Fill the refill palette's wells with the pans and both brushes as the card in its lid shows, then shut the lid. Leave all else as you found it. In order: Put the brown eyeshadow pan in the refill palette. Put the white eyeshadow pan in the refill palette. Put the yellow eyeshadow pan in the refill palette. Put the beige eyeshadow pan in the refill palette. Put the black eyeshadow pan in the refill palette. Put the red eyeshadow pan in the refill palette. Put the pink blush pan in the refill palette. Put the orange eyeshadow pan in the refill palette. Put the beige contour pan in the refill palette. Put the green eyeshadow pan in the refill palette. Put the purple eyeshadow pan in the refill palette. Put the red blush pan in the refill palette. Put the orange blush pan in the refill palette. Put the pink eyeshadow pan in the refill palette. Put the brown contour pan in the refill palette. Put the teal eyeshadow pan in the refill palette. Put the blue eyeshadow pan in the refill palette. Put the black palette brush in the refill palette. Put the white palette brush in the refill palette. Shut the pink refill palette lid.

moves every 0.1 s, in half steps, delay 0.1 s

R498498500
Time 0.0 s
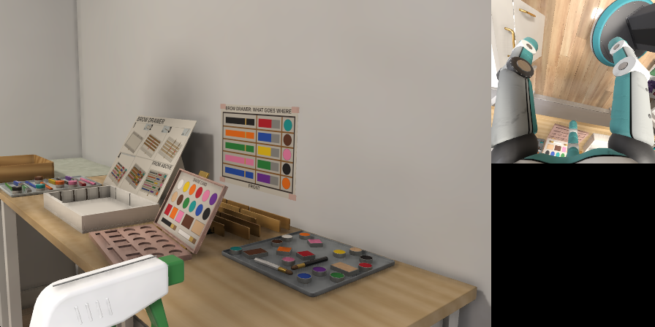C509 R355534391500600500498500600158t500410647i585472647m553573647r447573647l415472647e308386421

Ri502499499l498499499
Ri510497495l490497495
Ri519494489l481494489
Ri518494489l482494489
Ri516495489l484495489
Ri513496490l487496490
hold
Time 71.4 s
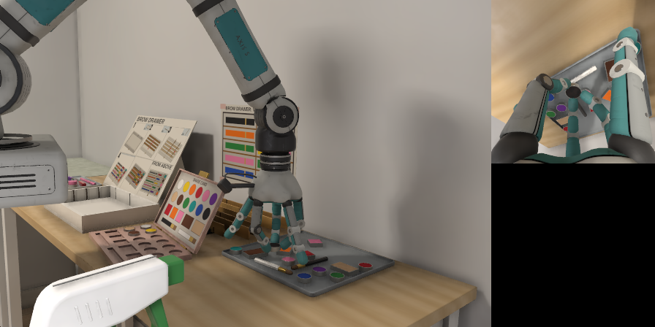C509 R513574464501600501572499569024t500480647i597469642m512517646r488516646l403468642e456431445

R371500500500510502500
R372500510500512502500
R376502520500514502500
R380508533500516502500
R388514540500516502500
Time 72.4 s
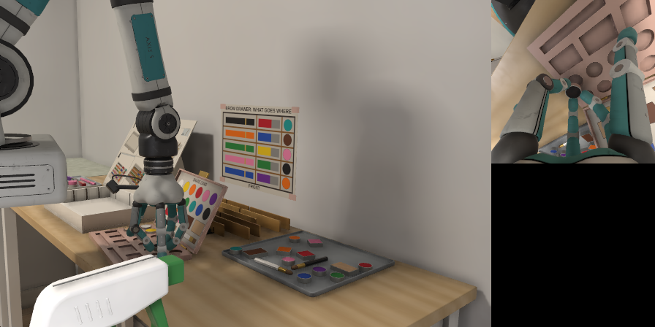C509 R457579477500600500586500551024t500480647i597469642m512516646r488516646l403468642e433420456

hold
hold
hold
hold
hold
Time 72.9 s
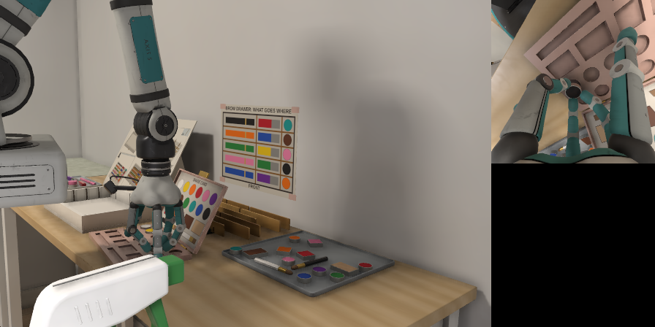C509 R456580478500600501586500550024t500480647i597469642m512516646r488516646l403468642e433420457

R502500498
hold
hold
R498498498
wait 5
R498504496
R498510496t500504498i504499498r501497499l496499497
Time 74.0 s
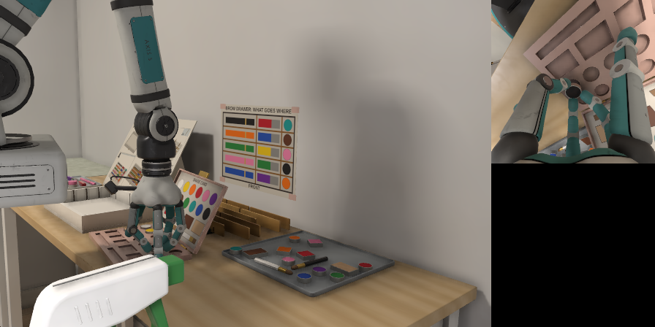C509 R456580478500600501586500550024t500480647i597469642m512516646r488516646l403468642e433420457

R500510498t500501499i501500499m499499499r500499499l499500499
R500508498t500499500i499500500m500501500r500501500l499500500
Rm501501500r500501500
Rt500499500i497501502m501501500r500501500
Rt500499500i499501501m501501500r499501500
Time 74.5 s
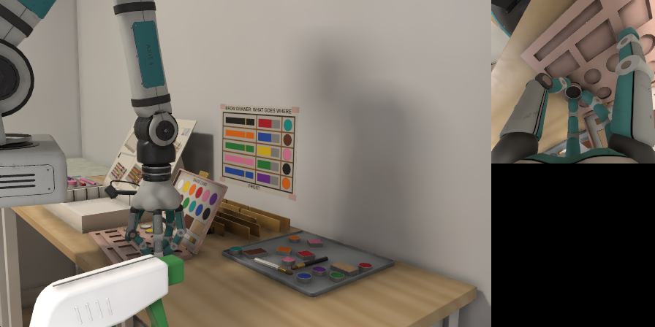C509 R456582477500600501586500550026t500479647i597469642m513518647r488517646l403469642e435422459

Rt500496500i500500501m502503500r498503500l498499499
R498496498t500495500m502503500r497503500
R498494498i501499499m502503500r498503500
Rt500498500i507497495m501501500r499501500l495498496
Rt500501500l494498496
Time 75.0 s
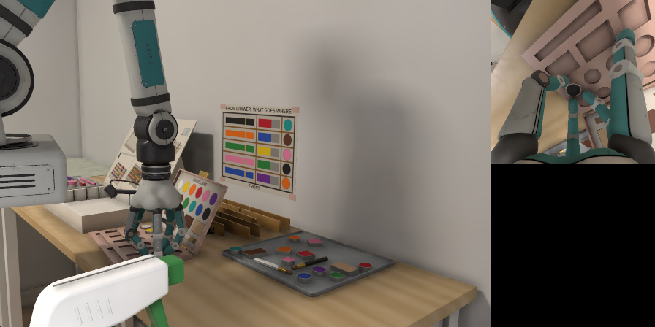C509 R456582477500600501586500550035t500474646i595469643m515520646r485520646l402468641e435421458

R500498498t500501500i514495489l489497492
Ri509497493l492498494
R500496498
R500486498i504499497l496499497
R503478494t500501500i506498494m499499500l494498494
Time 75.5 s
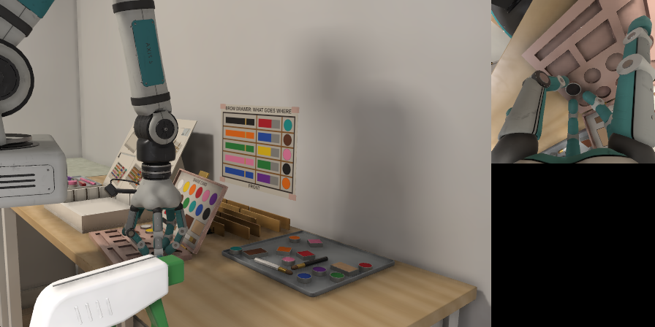C509 R456581477499600500586500550034t500475646i607465634m515520646r485520646l393465634e434421458

R520476482500496498500t500502499i505499496r501499499l495498495
R543478468500492498500t500505498i502500499m497496498r503497498l498499498
R570480456500488500500t500500501i504499497m499500500r500501500l496499496
R593480449500484500500t500502499i501500499m499498499r501499500l497499497
R609486452500480500500t500503499i498501502m498498499r501498500l501500500
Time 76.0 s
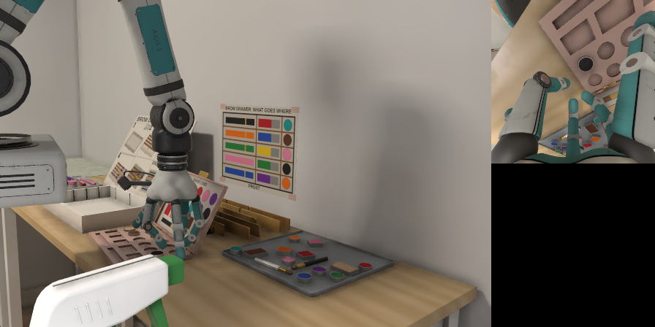C509 R468575470500600501583499557030t500478646i611464631m513518646r487519645l391465633e434419450

R616492461498480500500t500499500i502499498m501501501r498501501l496499496
R619496475498480500500t500501500i500499500m500499500r500499500l496499497
R622498487498478498500t500497501i502499498m501502501r499501501l496499497
R623498496498478498500t500498501m501501501l496499496
R622498504500478498500t500498501l497499497
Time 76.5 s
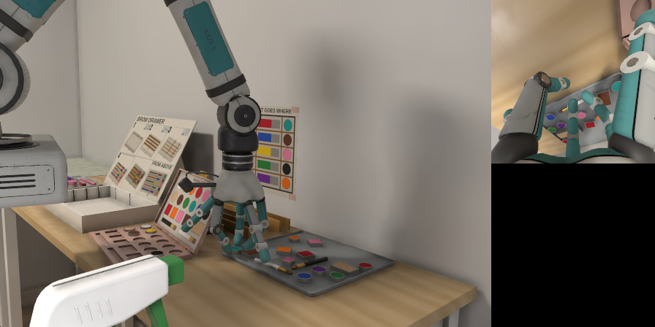C509 R501574463499600501569500572029t500478646i612463630m513518646r486519646l390464632e448424445

R620500509500476498500l497499497
R619500511500476498500
R619500513500476498500
R619502511500476498500l497499497
R618508509500476498500
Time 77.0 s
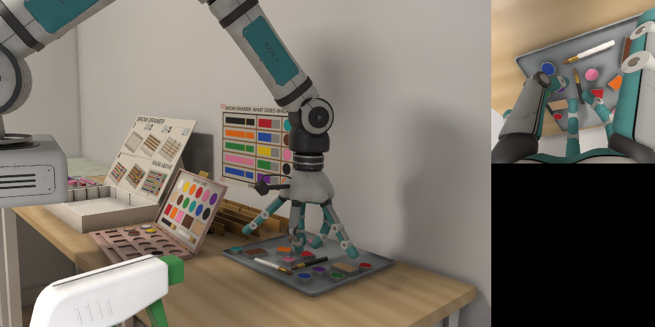C509 R535574466499600501551500586031t500476646i613463629m514519647r486519646l389464631e464438446

R612514505500476498500
R592516501500480498500
R570518499500484498500
R547514496500490496500
R526508496500494496500
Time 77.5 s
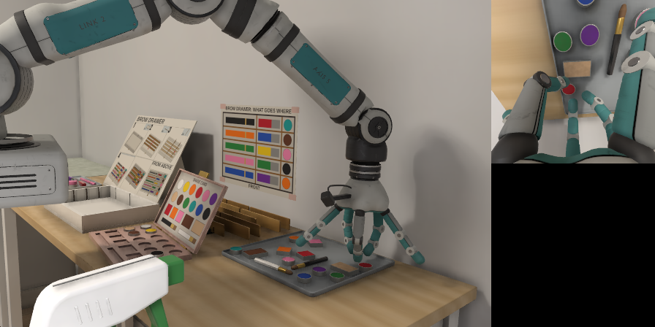C509 R561579466499600500534500594032t500476646i613463629m514519647r486519646l389464631e477459446

R512502499
hold
hold
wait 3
R498496500
hold
